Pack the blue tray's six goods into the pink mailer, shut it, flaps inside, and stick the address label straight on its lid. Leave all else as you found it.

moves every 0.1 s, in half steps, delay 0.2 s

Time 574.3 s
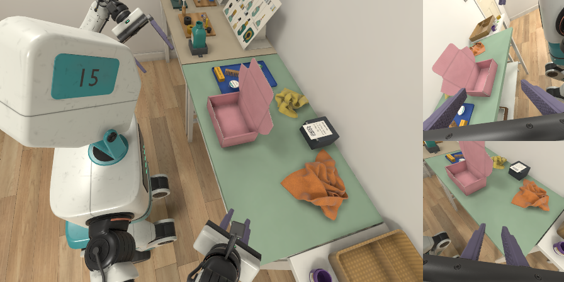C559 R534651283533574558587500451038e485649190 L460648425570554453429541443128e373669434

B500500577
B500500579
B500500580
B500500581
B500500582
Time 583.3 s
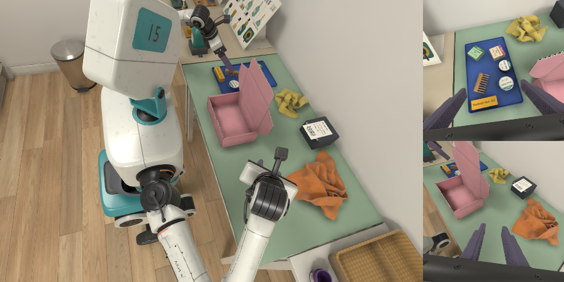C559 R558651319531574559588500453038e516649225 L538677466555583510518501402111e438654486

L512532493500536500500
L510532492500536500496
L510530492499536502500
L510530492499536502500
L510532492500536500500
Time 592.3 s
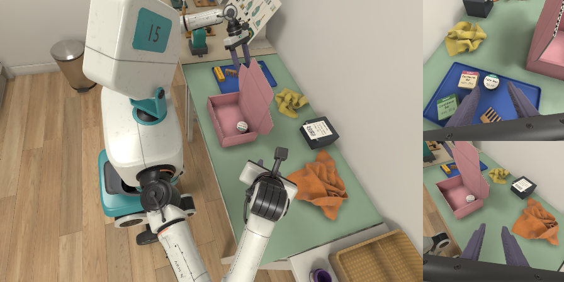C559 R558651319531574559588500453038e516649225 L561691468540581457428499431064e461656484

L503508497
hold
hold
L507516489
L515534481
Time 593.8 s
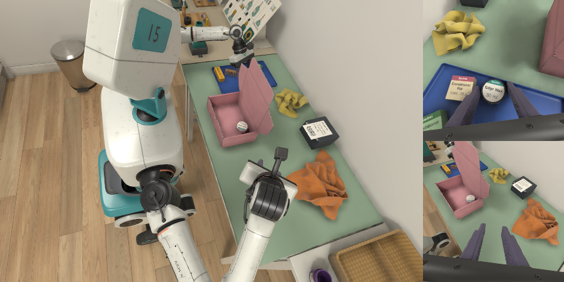C559 R558651319531574559588500453038e516649225 L569707460540582458427500432064e468662482

hold
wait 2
L500496500500500500493
L500482500
L497464503500500500504
L488448513
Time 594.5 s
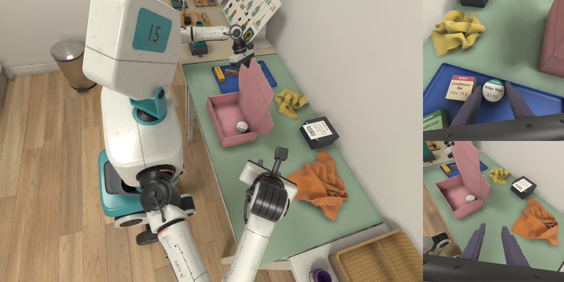C559 R558651319531574559588500453038e516649225 L569707460539582458427500432053e468662482

L479438523
L473438530
L471444529
L477456525
L485470517
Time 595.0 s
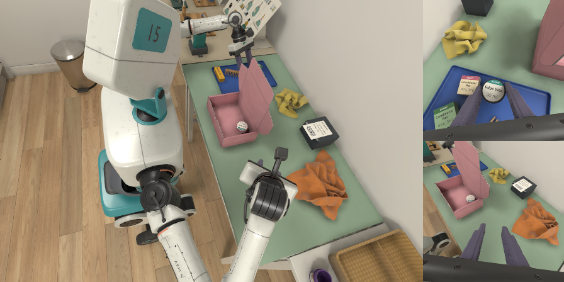C559 R558651319531574559588500453038e516649225 L564691466540582458427500431053e465657483

L494486507
hold
L500500500
hold
L496500499
L480500490500494500500
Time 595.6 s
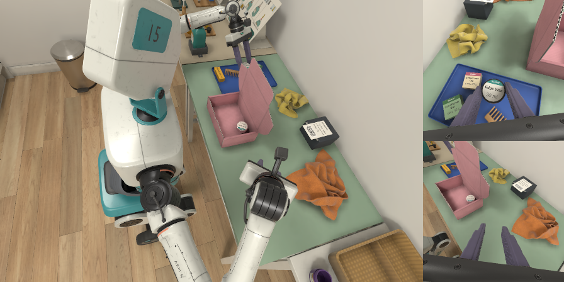C559 R558651319531574559588500453038e516649225 L561686469539582458427500432053e465655483

L460502481500484500500
L439502467500474500500
L428502451498470499500
L433500440498468499500
L444500431498466501500
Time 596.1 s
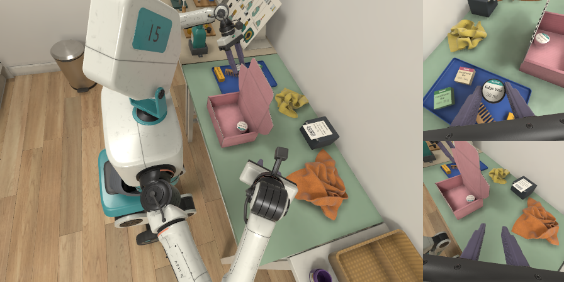C559 R558651319531574559589500453038e516649225 L551687463546582465439501421053e452656486

L461500423498466501500
L475500417498466501500
L489500412498466501500
L500498407500468500500e562484500
L507498405500468500500e594480497
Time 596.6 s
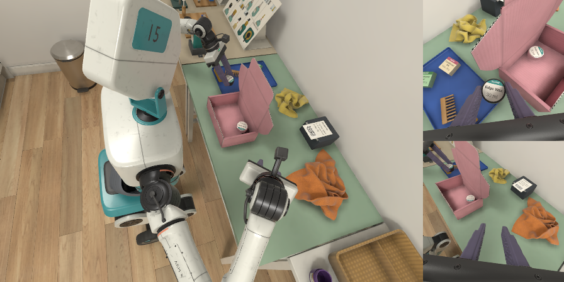C559 R558651319531574559588500453038e516649225 L539687442555582482468500405053e437655486

L509496405498468499500e616478486
L509498407498468501500
L509498407498468501500
L509498405498468499500
L507500405498468499500
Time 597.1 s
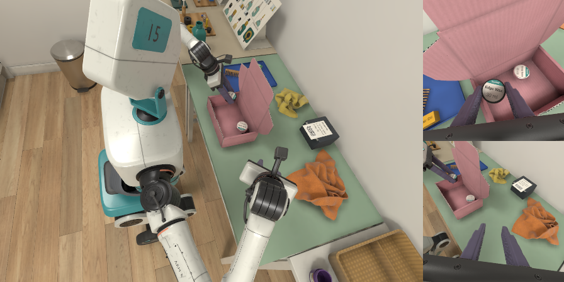C559 R558651319531574559588500453038e516649225 L541686416558582499498500400053e465650483

L506508408500470500500e619452398
L507520415500472500500e592446397
L505544443498482499500e557478428
L501566473498492499500e531518469
L500570494e515532492
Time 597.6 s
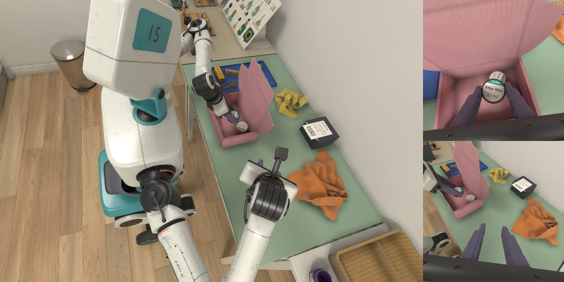C559 R558651319531574559588500453038e516649226 L543689391556581516527501404053e500638458

L499560498e509534498
L499548498e507528498
L500538500500500500511
L500520500
L498506499
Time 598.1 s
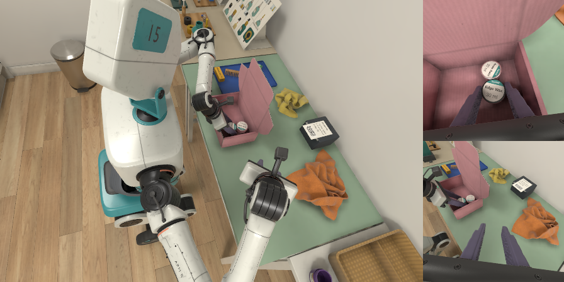C559 R558651319531574559588500453038e516649225 L544707390556581517529500404053e505645453

hold
hold
hold
L500476500
L500450500
L500428500
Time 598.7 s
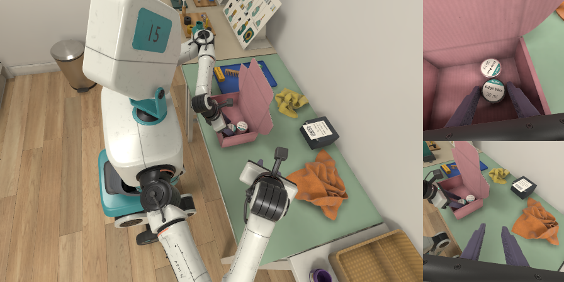C559 R558651319531574559588500453038e516649225 L543707390556581517529500404064e505646453

L500414506e480446505
L495420532500494500500e458434524
L490438561500490500500e442452544
L485466585500488500500e436488559
L481490601500484500500e430512568
